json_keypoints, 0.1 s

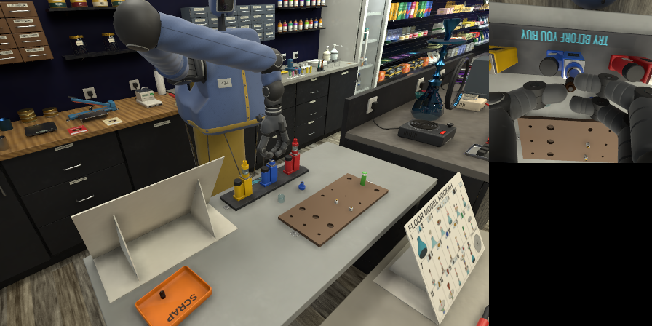R 555 -30 141, 0 0 -100, -23 97 0, 5, tips 0 -16 158, 15 13 160, -15 10 159. Base. Camera 1379 -538 640, -80 37 -48, 44 89 -5
{"arm": {"points": [555.4, -29.8, 260.7, 558.2, -41.7, 140.7, 552.6, -17.7, 140.7], "thumb": [0.0, -15.5, 158.0], "index": [15.2, 13.3, 160.1], "middle": [-15.2, 9.9, 159.1]}, "base": [0.0, 0.0, 0.000]}

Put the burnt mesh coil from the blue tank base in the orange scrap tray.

{"arm": {"points": [584.2, -44.9, 265.1, 586.4, -55.7, 145.0, 581.4, -33.9, 145.1], "thumb": [0.0, -14.9, 157.6], "index": [15.2, 11.4, 159.3], "middle": [-15.2, 9.6, 158.9]}, "base": [0.2, 0.0, 0.000]}
